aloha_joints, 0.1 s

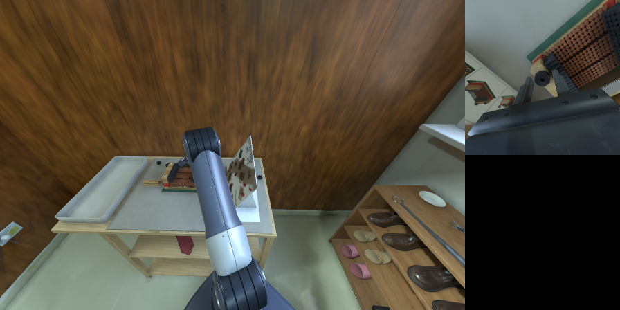R joints 25 55 59 0 66 46, 585 -245 931, 1 -1 -100, 94 33 0, 42. Torso joints 527. Base. Camera 1 89 1566, 54 -58 -61, -73 -68 0
[0.435, 0.956, 1.023, -0.004, 1.153, 0.800, 0.38, 0.527, 0.000, 0.000, 0.000]

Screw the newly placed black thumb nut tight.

[0.437, 0.955, 1.025, 0.000, 1.152, 0.316, 0.38, 0.527, 0.000, 0.000, 0.000]
